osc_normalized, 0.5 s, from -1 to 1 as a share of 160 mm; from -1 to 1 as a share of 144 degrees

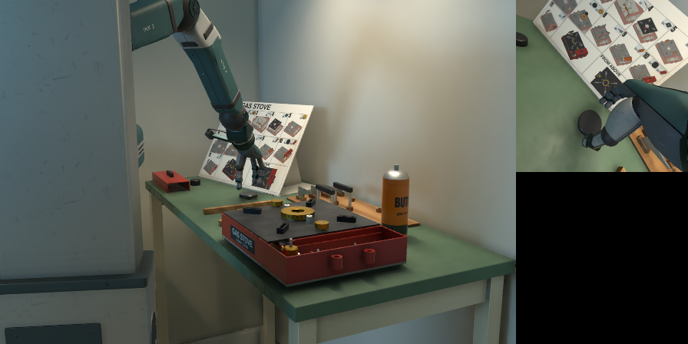R 659 -337 50, 6 8 -99, 78 -63 0, 72, tips 15 4 124, 21 90 126, 4 90 125. Base. Camera -884 -232 383, 98 -9 -19, -9 -100 -1

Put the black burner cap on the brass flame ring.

[0.008, 0.003, -0.175, 0.000, 0.000, 0.000, -0.49, 0.000, 0.000, 0.000, 0.000, 0.000, 0.000, 0.000, 0.000, 0.000, 0.000, 0.000, 0.000]
